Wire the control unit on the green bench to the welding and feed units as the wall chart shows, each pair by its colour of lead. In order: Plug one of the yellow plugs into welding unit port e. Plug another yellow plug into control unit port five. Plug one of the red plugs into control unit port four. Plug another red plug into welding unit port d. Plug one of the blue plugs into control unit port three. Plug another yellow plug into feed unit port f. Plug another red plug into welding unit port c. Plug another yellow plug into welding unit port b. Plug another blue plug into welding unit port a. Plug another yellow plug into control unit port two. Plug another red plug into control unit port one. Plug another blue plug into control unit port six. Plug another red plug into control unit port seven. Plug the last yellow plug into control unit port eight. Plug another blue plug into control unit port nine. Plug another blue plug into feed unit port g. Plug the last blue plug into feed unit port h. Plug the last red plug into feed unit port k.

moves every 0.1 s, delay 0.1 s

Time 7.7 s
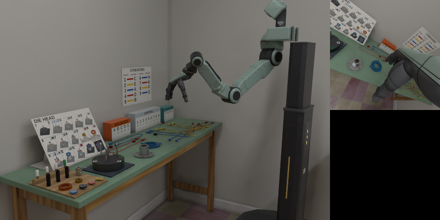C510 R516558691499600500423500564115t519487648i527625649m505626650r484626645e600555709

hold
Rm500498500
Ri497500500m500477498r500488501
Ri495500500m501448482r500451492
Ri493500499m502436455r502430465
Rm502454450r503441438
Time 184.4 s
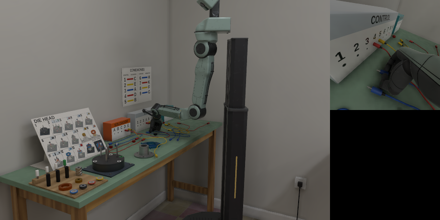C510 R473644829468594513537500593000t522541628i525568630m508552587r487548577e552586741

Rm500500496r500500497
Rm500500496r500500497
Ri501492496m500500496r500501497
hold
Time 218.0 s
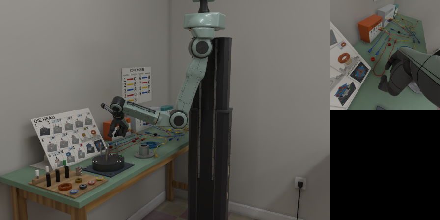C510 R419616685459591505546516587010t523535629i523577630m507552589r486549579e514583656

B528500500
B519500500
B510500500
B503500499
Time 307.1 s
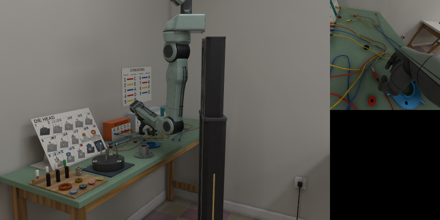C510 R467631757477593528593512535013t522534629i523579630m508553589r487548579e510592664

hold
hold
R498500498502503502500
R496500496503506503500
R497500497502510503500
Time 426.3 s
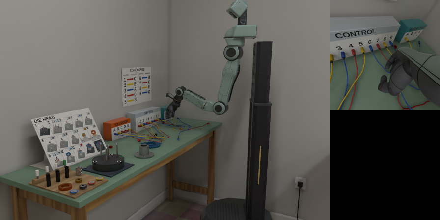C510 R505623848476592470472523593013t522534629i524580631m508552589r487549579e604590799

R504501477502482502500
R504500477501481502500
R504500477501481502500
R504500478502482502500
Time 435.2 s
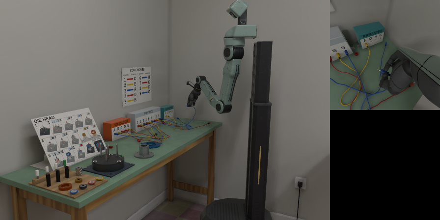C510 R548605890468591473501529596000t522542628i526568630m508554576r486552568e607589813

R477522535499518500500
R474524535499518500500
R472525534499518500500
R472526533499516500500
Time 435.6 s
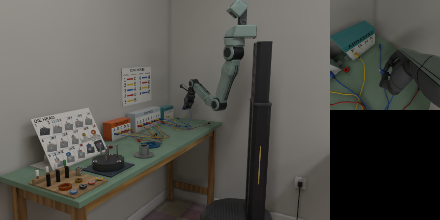C510 R538615906461590479527532591000t522542628i526568630m508554576r486552568e599584823

R473526530499514501500
R476524525500511501500
R479522520500507500500
R483519514501504500500
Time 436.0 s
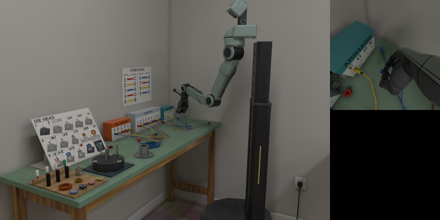C510 R527626919458589485543535583000t522542628i526568631m508554576r486552568e590578832

R487515509
R493509503
hold
hold
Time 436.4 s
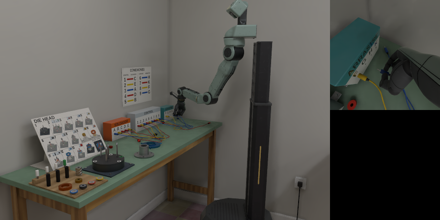C510 R522631922457589486545534582000t522542628i526568631m508554576r486552568e588577834

hold
Rt504508497
hold
hold
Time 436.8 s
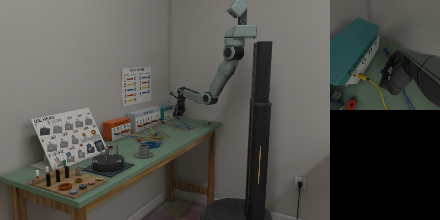C510 R522631922457589487545534583000t523541628i526568631m508554576r486552568e588577834

R500500500
R497501502
R489504507499500500500
R484505510499500499500
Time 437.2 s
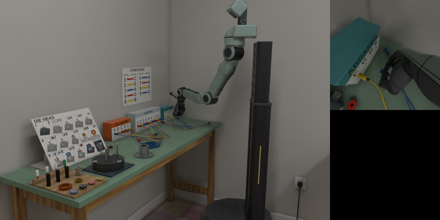C510 R521632923457589487545534583000t524541628i526568631m508554576r486552568e586575836

R484503510
R486500508
R489499506
R492499505
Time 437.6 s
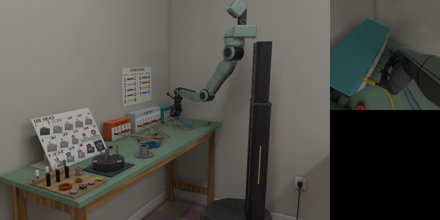C510 R514633927458590486545534582000t524541628i526568631m508554576r486552568e581570841

R495500503
R496500502
hold
hold
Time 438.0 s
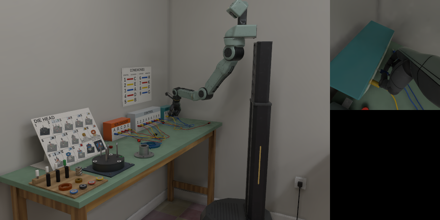C510 R512633928458590486545534582000t524542628i526567630m508554576r486552568e579568842

hold
Rt502515493i502486492m500500501r500499501
R498500501t503523488i504478486
R497500502t503525486i504476484
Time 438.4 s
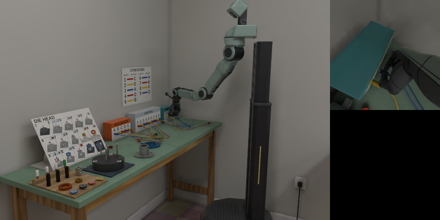C510 R512633928458590486545534582000t524542628i525567631m508554576r486551568e579568842

R497499502t504526485i505476483r500501499
Rm500500499
hold
hold
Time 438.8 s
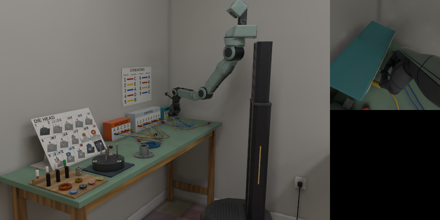C510 R512633929458590486545534582000t524542628i525567631m508554576r486552567e579568842

R495499503
R492498504
R490498504
R489498504
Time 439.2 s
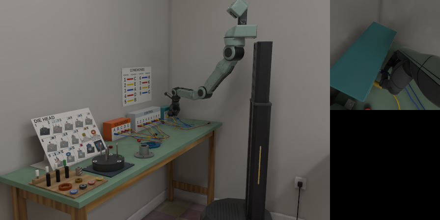C510 R510633929458590486546534582000t523543628i525567631m508554576r486552567e577566843

R488498505
R488498505
R488498505t504525485
hold
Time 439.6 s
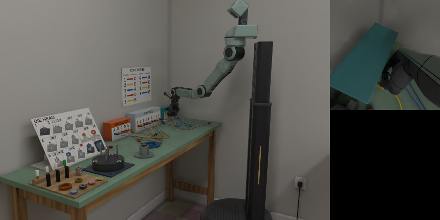C510 R509633930458590486546535582000t522543628i524567631m508554576r486552567e576564845

hold
hold
R495500503
R499501501
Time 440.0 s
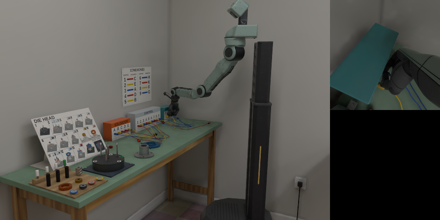C510 R509633930458590486546534582000t520543628i524568631m508554576r486552567e576565845

R501501499
R502501498
R503501499
hold
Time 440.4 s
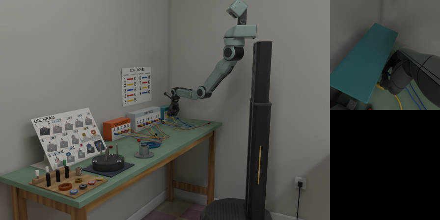C510 R509633930458590486545534582000t522543628i525567631m508554576r486552567e577566844

hold
R501500500
R500500501t503519489i504480487
R499500501t501507497i501493497
Rt500499500i500500501
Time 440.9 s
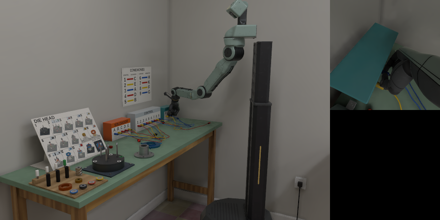C510 R509633930458590486545534582000t522543628i525567631m508554576r486552567e577566844

Ri500501500
hold
R499501499t501500499i500501499
R499501499t501498500i500503500
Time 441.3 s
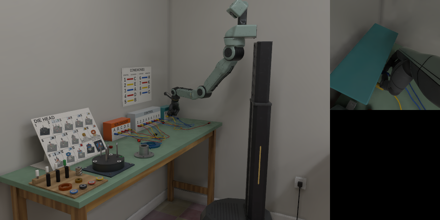C510 R509633930458590486545534582002t521540629i525569631m508554576r486552567e577566844

Rt501493500i499509499m500499504r500498503
Rt501492500i499510499m500500507r501497507
Rt500496500i499505499m500500507r501497508
R501498499t500501500m500500507r500499507
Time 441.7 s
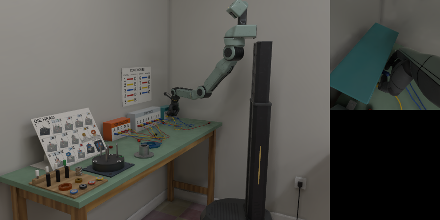C510 R509633930458590486545534582013t523533628i524578630m508553582r487549574e577566844

R507488496t500503500i500498500m500499506r500500505
R514479492m500499505r500500504
R518477490
R517479489m500500502
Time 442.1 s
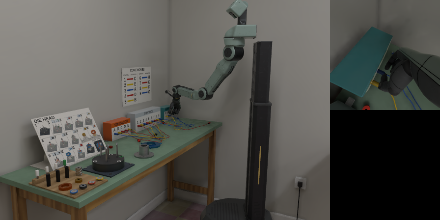C510 R514626927458590486545534582009t523536628i524577630m508552589r487549579e581570840

R511488493
R504497498
hold
hold
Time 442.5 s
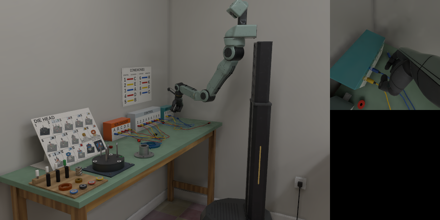C510 R517623926458590486545534582009t523536628i524576630m508552590r487549580e583572838

hold
hold
hold
R514498500501501500500t500499500i500501500
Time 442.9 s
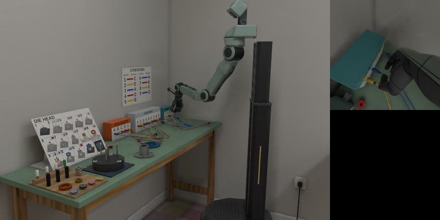C510 R517622925458590486545534582009t523536628i524576630m508552590r487549580e583572839

R529495501503502499500
R539494499507506497500
R542493498510510495500
R541494498512512493500
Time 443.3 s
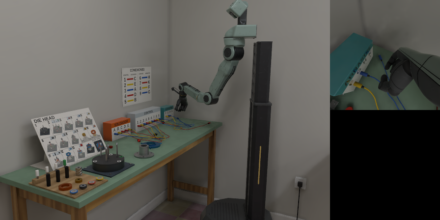C510 R533620926461592498554524581010t522536628i524577630m508552590r487549580e591579831

R538494499513513492500
R538495499512512492500
R539495499510511493500
R536495500507508495500
